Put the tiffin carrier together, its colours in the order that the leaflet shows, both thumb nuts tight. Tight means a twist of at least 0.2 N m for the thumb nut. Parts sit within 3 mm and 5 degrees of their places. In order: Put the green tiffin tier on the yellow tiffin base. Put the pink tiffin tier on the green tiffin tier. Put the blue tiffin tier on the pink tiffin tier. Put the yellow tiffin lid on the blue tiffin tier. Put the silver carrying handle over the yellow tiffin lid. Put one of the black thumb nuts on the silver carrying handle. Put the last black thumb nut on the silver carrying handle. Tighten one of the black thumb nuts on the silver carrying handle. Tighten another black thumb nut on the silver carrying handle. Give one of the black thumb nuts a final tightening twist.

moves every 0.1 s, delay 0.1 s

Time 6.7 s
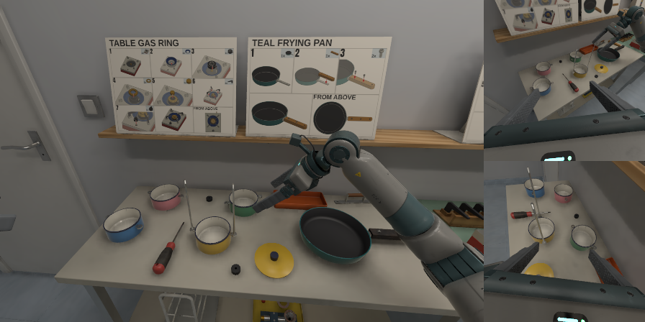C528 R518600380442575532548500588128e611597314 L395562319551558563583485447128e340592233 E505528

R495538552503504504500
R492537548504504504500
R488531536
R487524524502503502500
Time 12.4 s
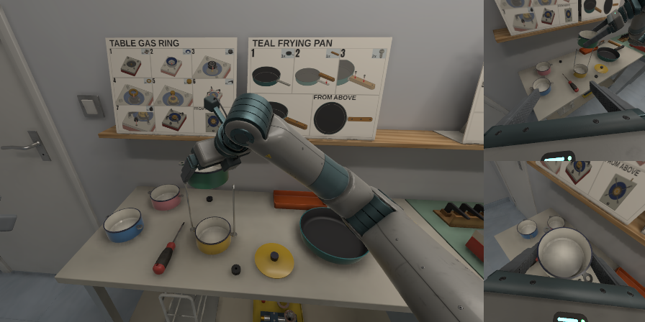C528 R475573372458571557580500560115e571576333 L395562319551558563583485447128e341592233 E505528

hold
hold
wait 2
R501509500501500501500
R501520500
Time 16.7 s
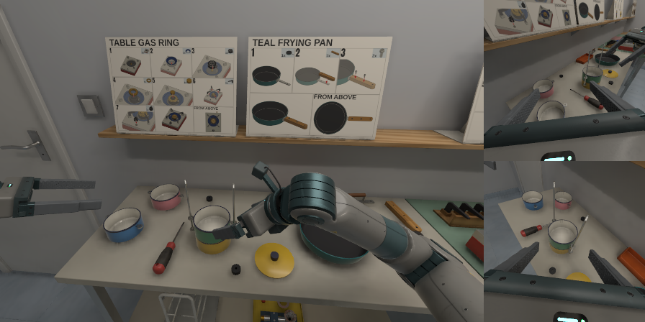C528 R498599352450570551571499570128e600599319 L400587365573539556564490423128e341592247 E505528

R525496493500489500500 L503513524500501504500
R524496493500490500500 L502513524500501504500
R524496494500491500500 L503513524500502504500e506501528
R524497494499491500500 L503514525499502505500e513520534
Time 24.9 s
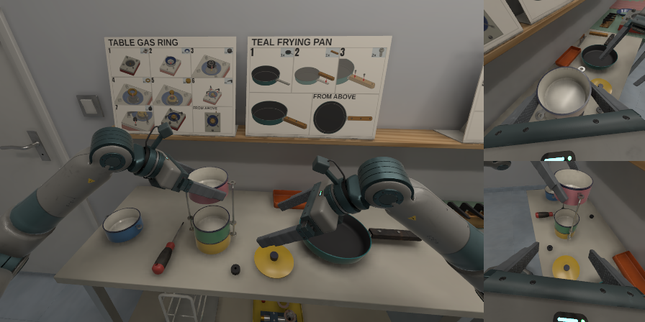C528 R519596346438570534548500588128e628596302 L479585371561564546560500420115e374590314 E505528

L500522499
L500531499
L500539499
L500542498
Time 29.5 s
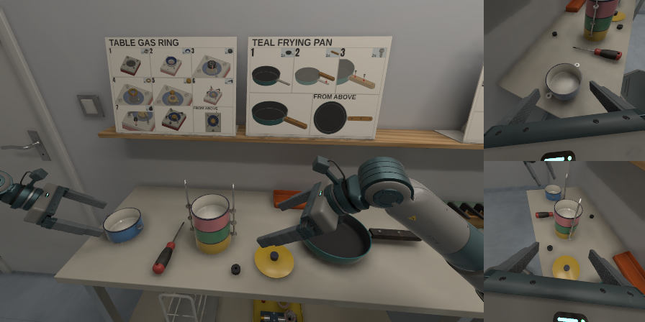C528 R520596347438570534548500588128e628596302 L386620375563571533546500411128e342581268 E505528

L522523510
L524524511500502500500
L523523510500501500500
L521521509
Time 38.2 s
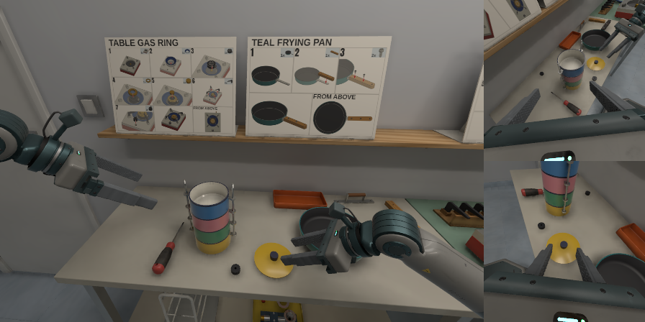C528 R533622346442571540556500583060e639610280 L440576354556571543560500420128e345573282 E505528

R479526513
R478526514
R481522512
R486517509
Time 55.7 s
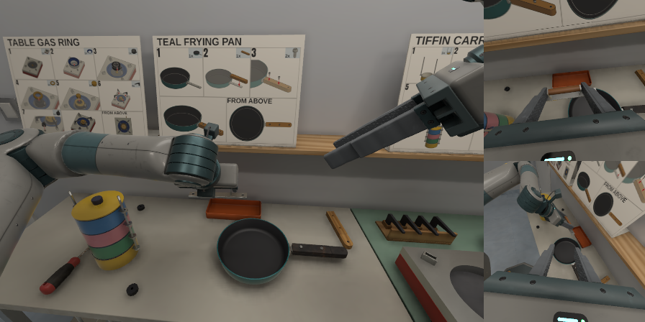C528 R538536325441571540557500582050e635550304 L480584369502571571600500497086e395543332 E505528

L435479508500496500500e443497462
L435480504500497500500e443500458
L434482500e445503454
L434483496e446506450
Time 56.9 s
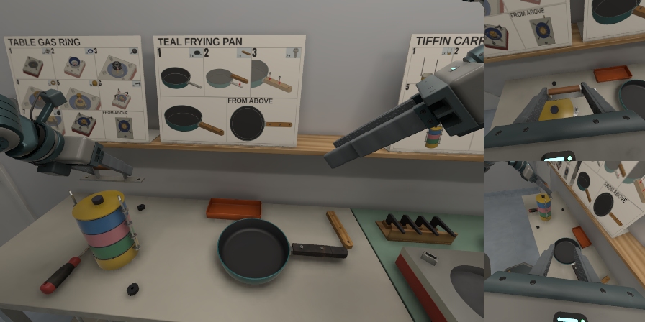C528 R538536326442571540557500583050e636550304 L413568364505571570600500493086e342550275 E505528

L482514490
L494515496
L500511499
L501504499
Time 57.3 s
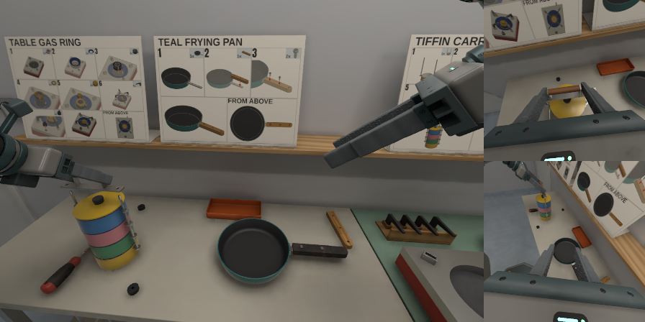C528 R538536326442571540557500582050e635550304 L404572359509571570599500488086e338554261 E505528

hold
hold
hold
hold
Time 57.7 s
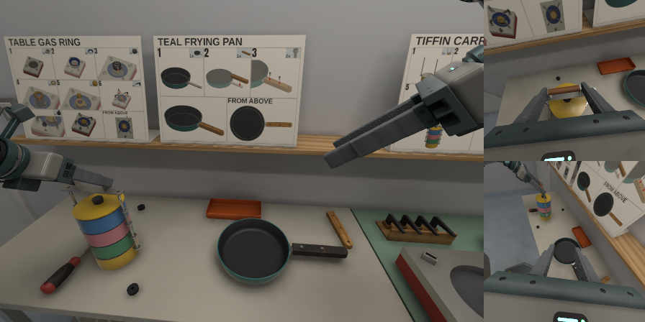C528 R538536326442571540557500582050e635550304 L404573359509571570599500488086e337554261 E505528

hold
hold
L502498498
L503499498
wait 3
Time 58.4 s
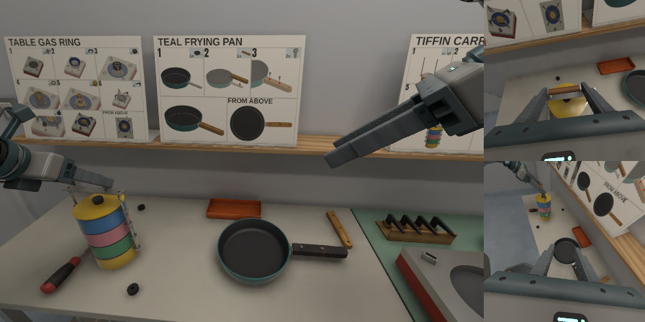C528 R538536326442571540557500582050e635550304 L405573359508571570599500488086e338554261 E505528

L501499499
L501500499501500500500
L501501499
L501502499
L501502499
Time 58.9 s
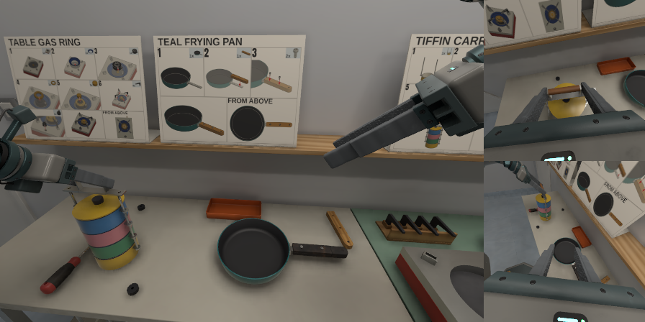C528 R538536326442571540557500582050e635550304 L405574359509570570599500488086e337554261 E505528

L501503499
L501504499
L501505498
L501508498
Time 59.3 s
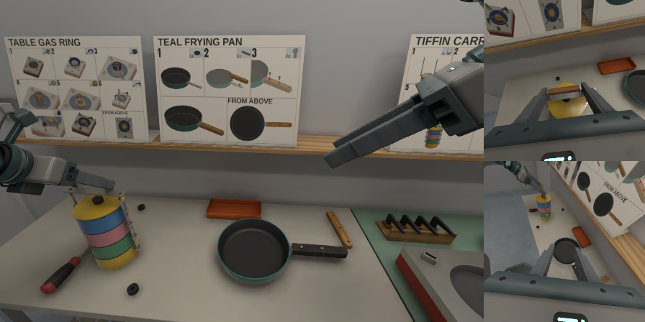C528 R538536326442571540557500582050e635550304 L405575359508570571599500488086e337554261 E505528

L501511498
L501514499
L501515499
hold
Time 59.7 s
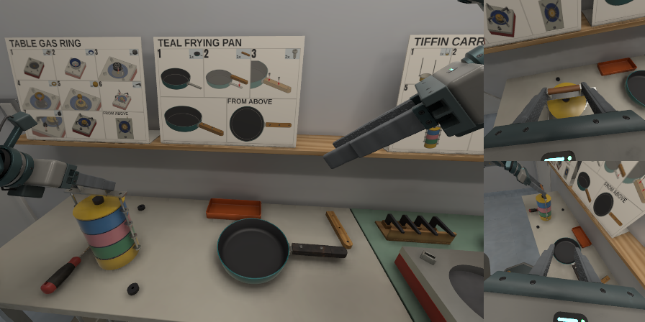C528 R538536326442571540557500582050e635550305 L405576360508569572599500489086e337555260 E505528

L501511499
hold
hold
L501500498
L501492498
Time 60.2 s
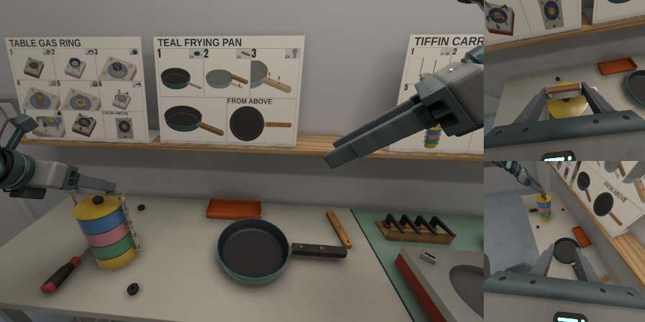C528 R538536326442571540557500582050e635550305 L405577360508569572599500489086e337555259 E505528

L501487499
L501484499
hold
L500495498
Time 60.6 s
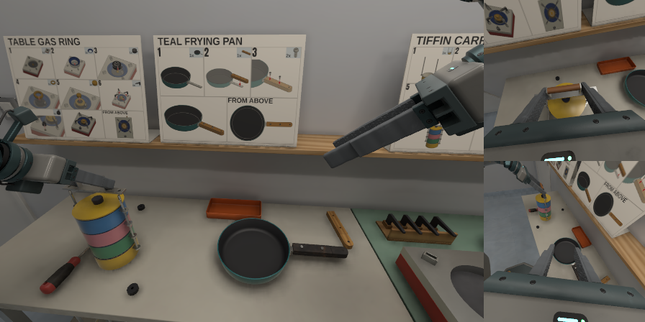C528 R538536326442571540557500582050e635550304 L405574359509571570599500488086e338554261 E505528

hold
hold
L501499499
hold
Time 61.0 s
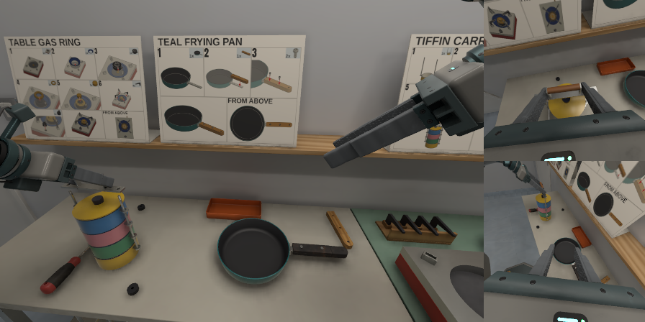C528 R538536326442571540557500582050e635550304 L405573359509570570599500488086e338554261 E505528

hold
L501500498501501501500
L500501497503502501500
L500503497
L500503497502501501500
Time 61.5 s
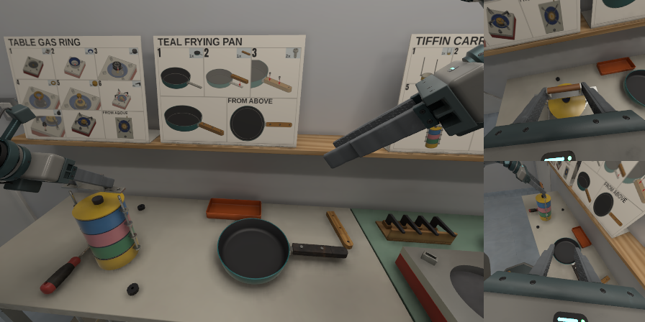C528 R538536326442571540557500582050e635550304 L405573359509570571599501487086e337554260 E505528

L501504498
L501504499
L501505499
L501505499
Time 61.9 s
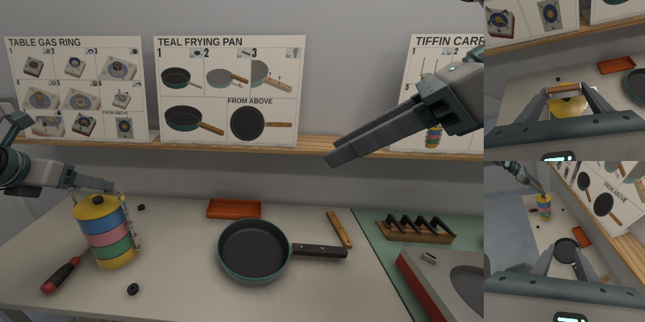C528 R538536326442571540557500582050e635550304 L405575359509569572599502486086e337555258 E505528

L501506498
L500507498
L500509499
L500510499
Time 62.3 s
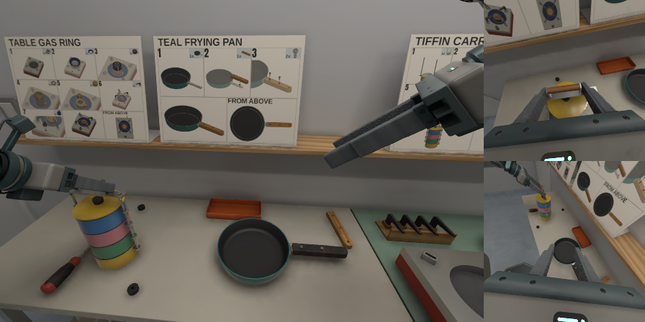C528 R538536326442571540557500582050e635550305 L405577359510568573599501486086e336555257 E505528

hold
hold
L500501499
L500493499
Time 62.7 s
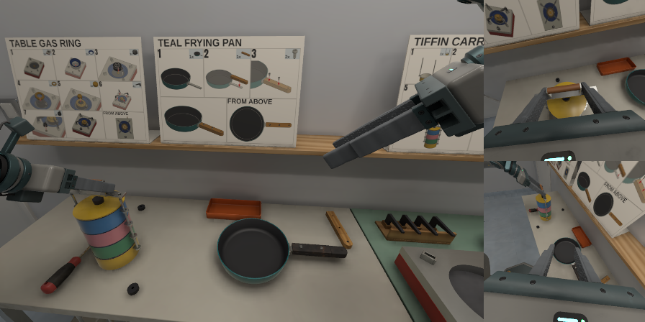C528 R538536326442571540557500582050e635550305 L405577359510567574599501486086e336555257 E505528

L501488500
L501485500
hold
hold
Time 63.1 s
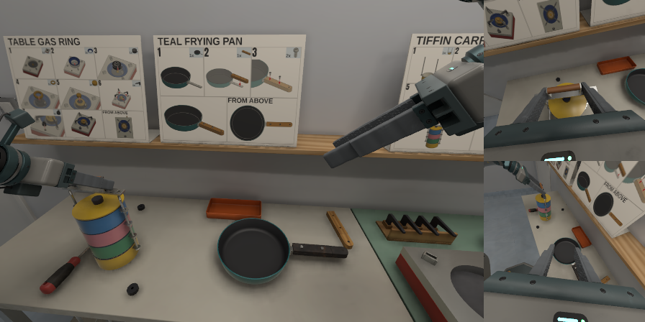C528 R538536326442571540557500582050e635550304 L405574359509569572599502486086e337554259 E505528

hold
hold
hold
L500501498498498499500
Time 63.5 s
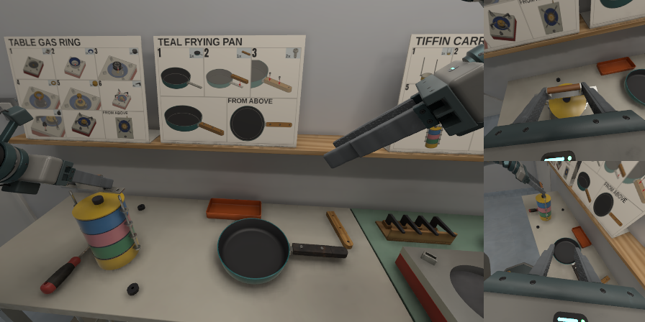C528 R538536326442571540557500582050e635550304 L405573359509569572599502486086e337554259 E505528

L500503497497496499500
L500504498
L501504499
L501504499
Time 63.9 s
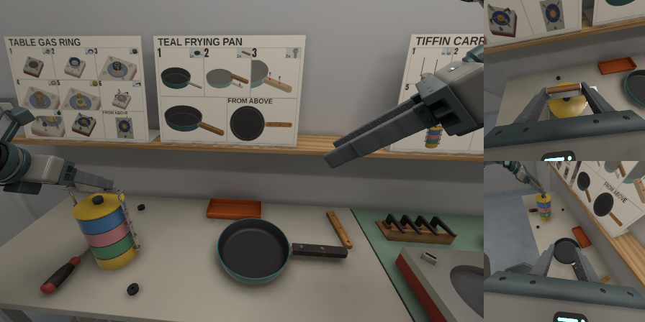C528 R538536326442571540557500582050e635550304 L405574358507571570599500490086e337554261 E505528

L501504498
L500504498
L500505498
L501506499
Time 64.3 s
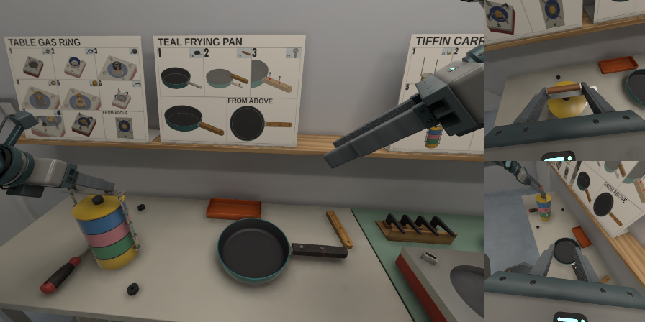C528 R538536326442571540557500582050e635550304 L405576358507571570599500490086e337555260 E505528

L501508499
L501510499
L501512499
hold
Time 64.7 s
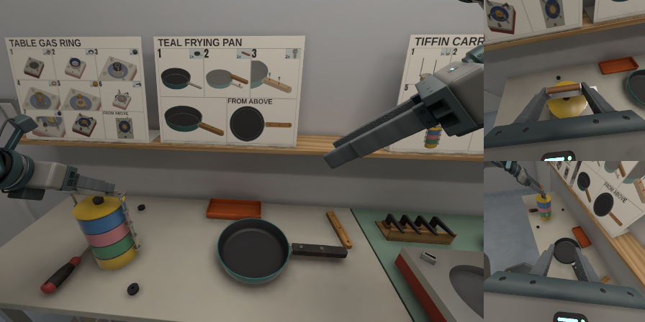C528 R538536326442571540557500582050e635550305 L404577359507569572599500490086e337555259 E505528

L501512499497500500500
hold
hold
L501503500
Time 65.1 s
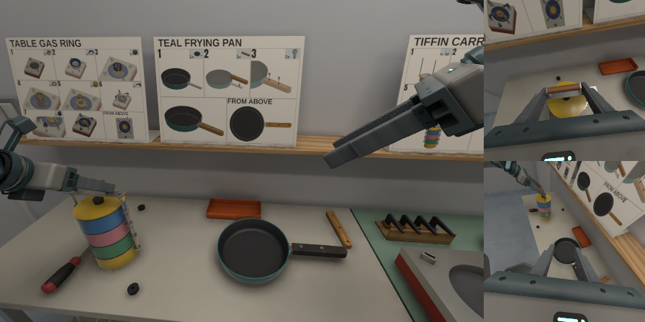C528 R538536326442571540557500582050e635550305 L404577359507568573599500490086e337555259 E505528

L501495500
L501490500
L501486499
hold
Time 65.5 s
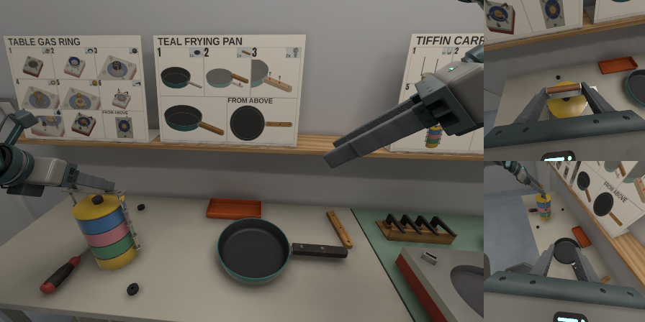C528 R538536326442571540557500582050e635550304 L405575358507571570599500490086e338554261 E505528

L500494497
L500499499
hold
hold
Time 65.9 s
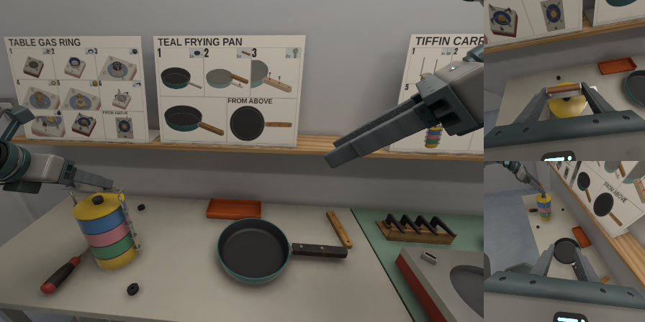C528 R538536326442571540557500582050e635550304 L405574359507571570599500490086e337554261 E505528

hold
hold
L500499492499500500500
L499500487498501500500
L499501483497501501500
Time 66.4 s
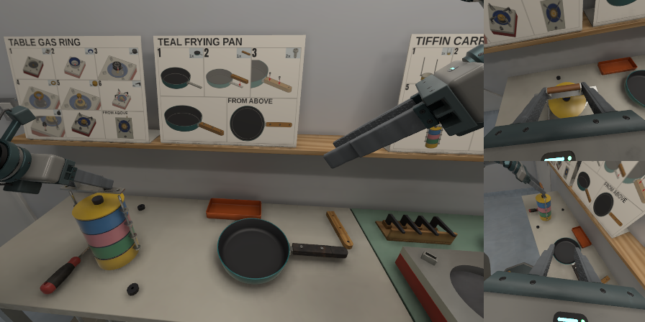C528 R538536326442571540557500582050e635550304 L404574358507571570599500490086e337554260 E505528

L499501483496501501500
L499501488
L500500493
L500499496499500500500
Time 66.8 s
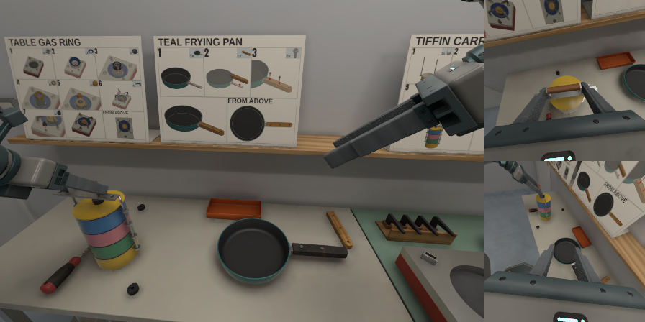C528 R538536326442571540557500582050e635550304 L404575353507574567599500489086e337554258 E505528

hold
hold
L501499499
hold
hold
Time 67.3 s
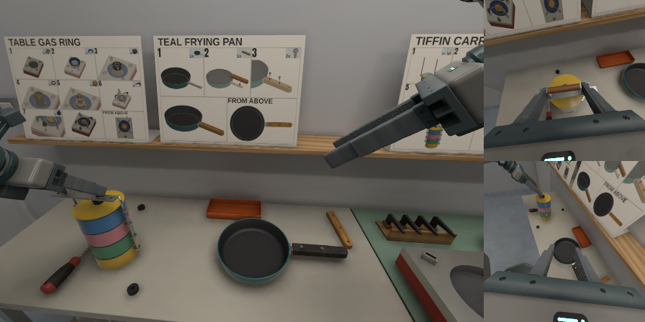C528 R538536326442571540557500582050e635550304 L404575352507574566599500489086e337554258 E505528

hold
L501499505
L502500511501500501500
L502500515
L503500515
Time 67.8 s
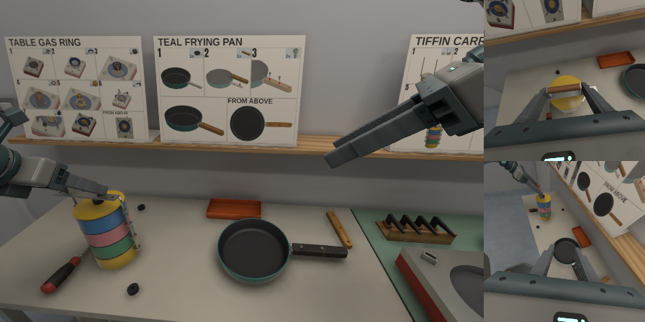C528 R538536326442571540557500582050e635550305 L404575354507574566599500489086e337554259 E505528

L502499511501500500500
L501499506
hold
hold
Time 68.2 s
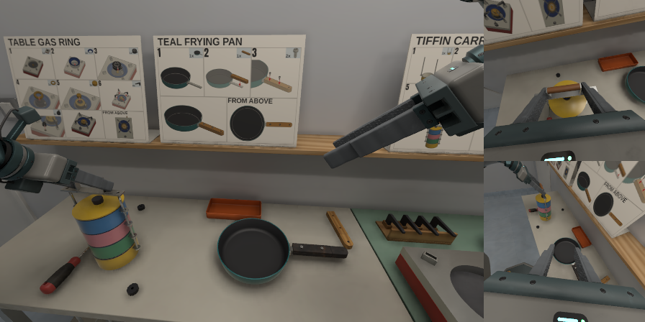C528 R538536326442571540557500582050e635550304 L404575359507574567599501489086e338554263 E505528

hold
hold
L502501499
L502503499
L502505499
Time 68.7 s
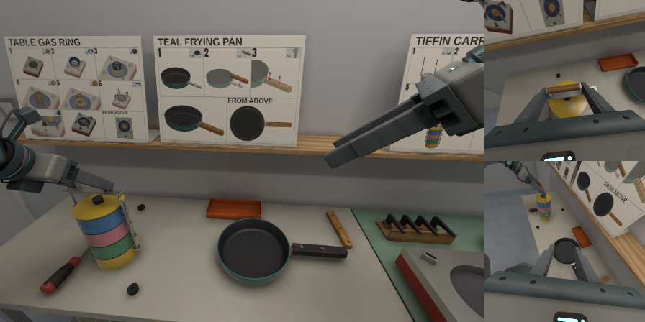C528 R538536326442571540557500582050e635550304 L404576359507574567599501489086e338554263 E505528

L501505499
L500505498
L500507498
L500510498
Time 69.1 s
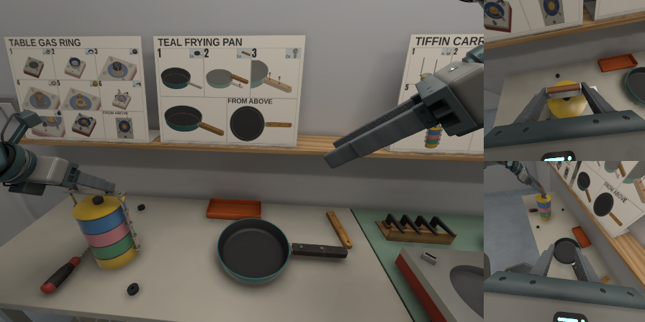C528 R538536326442571540557500582050e635550305 L404577359508573568599500489086e338555262 E505528

L500514499
L500516499
L500518499
hold
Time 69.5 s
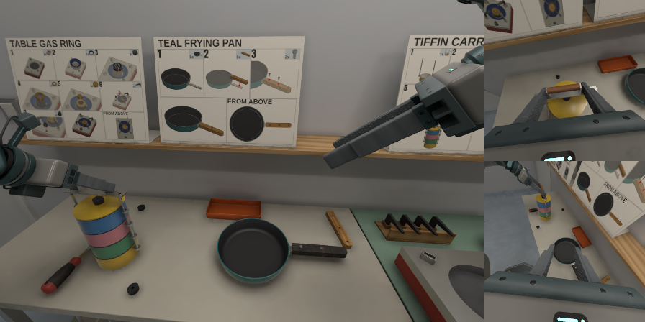C528 R538536326442571540557500582050e635550305 L404577360508571570599500489086e337555261 E505528

hold
L500512499
L500507499
L501502499e503496508
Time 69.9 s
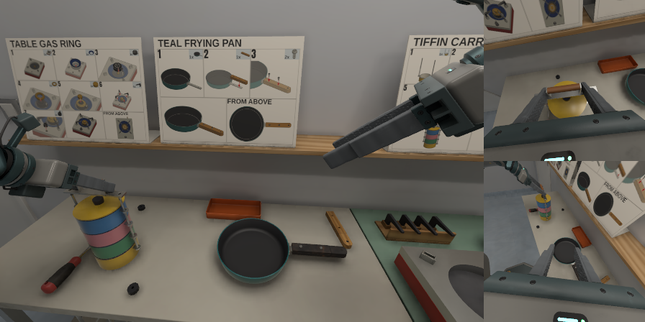C528 R538536326442571540557500582050e635550305 L405577360509572569599498489086e337555261 E505528

L499496499
L499494498
L500494497500501502500
hold
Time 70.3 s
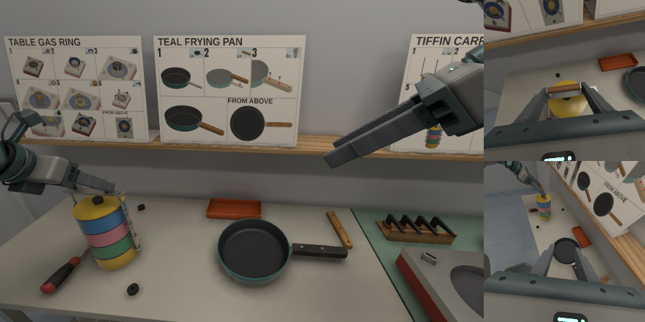C528 R538536326442571540557500582050e635550304 L404577359507574567599501489086e338554262 E505528

hold
hold
L501499499
hold
hold
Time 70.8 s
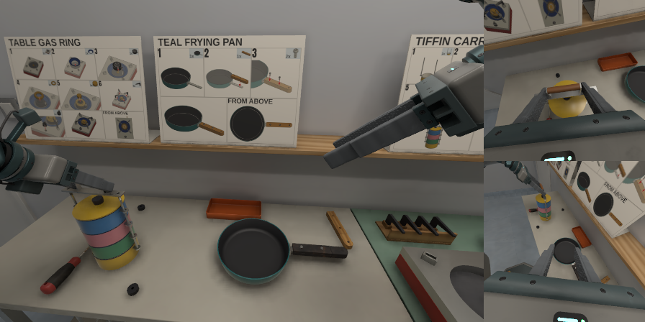C528 R538536326442571540557500582050e635550304 L404576359508574567599501488086e338554262 E505528

L501500499
L500501499
L500502499
L500503498
L501503498
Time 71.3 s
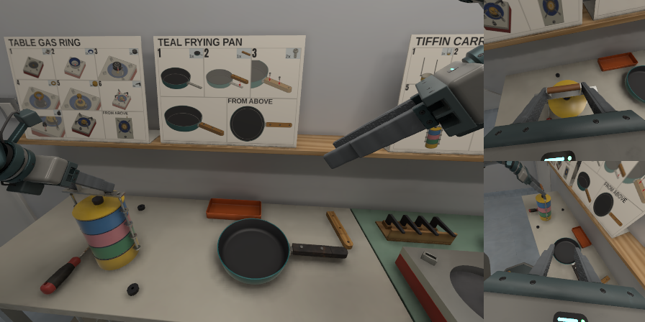C528 R538536326442571540557500582050e635550304 L404577359508574567599501488086e338554261 E505528

L501503499
hold
hold
hold
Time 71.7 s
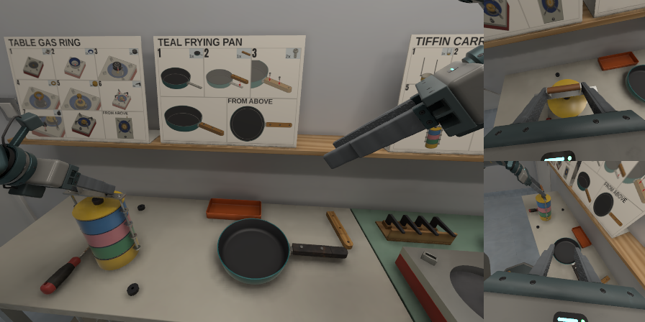C528 R538536326442571540557500582050e635550304 L404578359508574567599501488086e338554261 E505528

L501502498
L501506498
L500508498
L500506499
L501503499
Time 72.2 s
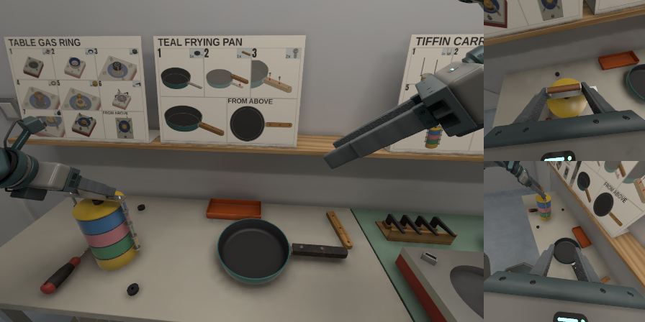C528 R538536326442571540557500582050e635550304 L404580359508574567599501488086e337555260 E505528

hold
hold
hold
R501499499500500500505 L501501499499500500519
